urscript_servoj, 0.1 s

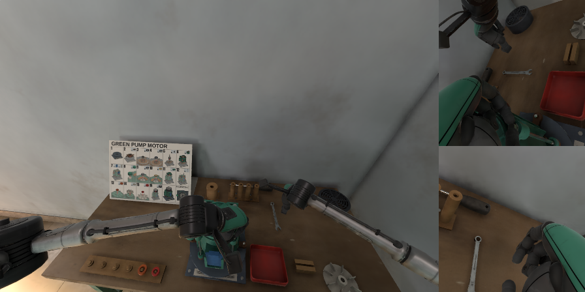R joints 40 44 -60 101 19 -75 74, 509 -199 144, 0 0 -100, 94 -34 0, 12, tips 17 28 106, 17 66 108, 6 43 74, -10 40 66, -21 39 60. L joints 45 43 -73 130 33 -67 37, 333 -5 214, 1 0 -100, -70 71 -1, 0, tips 17 -35 106, 18 -56 108, 7 -45 63, -10 -42 57, -22 -42 51. Torso joints 376. Base. Camera 98 9 693, 82 9 -57, 11 -99 0
servoj([0.6937, 0.7651, -1.0472, 1.7633, 0.3260, -1.3074, 1.2925]) # right
rq_move(223) # right
set_thumb([0.017, 0.028, 0.106]) # right
set_index([0.017, 0.066, 0.108]) # right
set_middle([0.006, 0.043, 0.074]) # right
set_ring([-0.010, 0.040, 0.066]) # right
set_little([-0.021, 0.039, 0.060]) # right
servoj([0.7925, 0.7469, -1.2724, 2.2665, 0.5747, -1.1692, 0.6425]) # left
rq_move(254) # left
set_thumb([0.017, -0.035, 0.106]) # left
set_index([0.018, -0.056, 0.108]) # left
set_middle([0.007, -0.045, 0.063]) # left
set_ring([-0.010, -0.042, 0.057]) # left
set_little([-0.022, -0.042, 0.051]) # left
set_torso([0.376])
set_base([0.000, 0.000, 0.0000])

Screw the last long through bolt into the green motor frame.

rq_move(222) # right
set_thumb([0.016, 0.028, 0.106]) # right
servoj([0.8260, 0.7693, -1.2800, 2.2404, 0.6922, -1.0891, 0.4835]) # left
rq_move(255) # left
set_thumb([0.018, -0.044, 0.102]) # left
set_index([0.020, -0.046, 0.103]) # left
set_ring([-0.011, -0.042, 0.056]) # left
set_little([-0.021, -0.042, 0.051]) # left
set_base([0.000, 0.000, 0.0002])
